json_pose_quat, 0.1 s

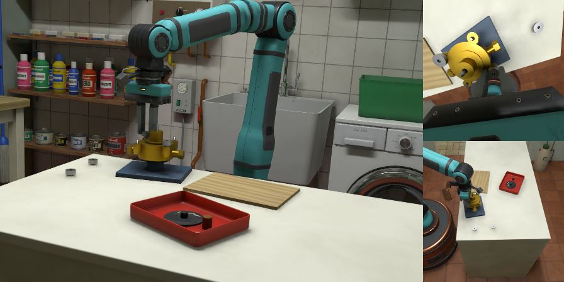R 509 -58 102, 0 0 -100, 10 -100 0, 23. Camera 1495 763 351, -83 -52 -21, -54 84 6
{"arm": {"position": [0.509, -0.058, 0.102], "rotation": [0.001, 0.999, 0.050, -0.002], "gripper": 0.023}}

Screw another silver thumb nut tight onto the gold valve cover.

{"arm": {"rotation": [0.001, 0.989, 0.145, -0.002], "gripper": 0.038}}
